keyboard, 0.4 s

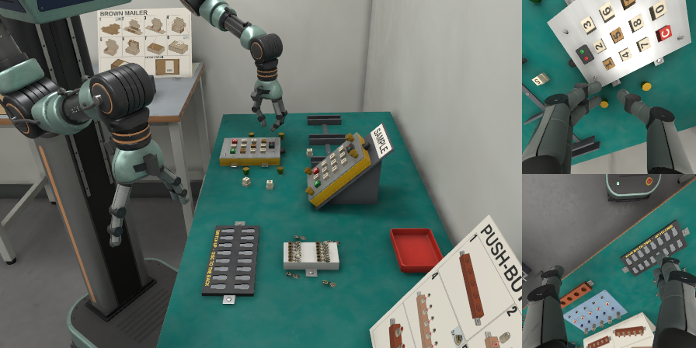R -219 477 628, 0 100 0, 61 0 80, 126, tips 0 -75 146, 12 74 147, -12 74 147. L 1 604 1238, 1 100 0, -83 1 56, 21, tips 0 20 146, 12 -18 147, -12 -18 147. Base. Camera 679, -2 54 84, 100 4 0

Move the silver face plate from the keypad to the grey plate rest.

L> a38 s43 e41
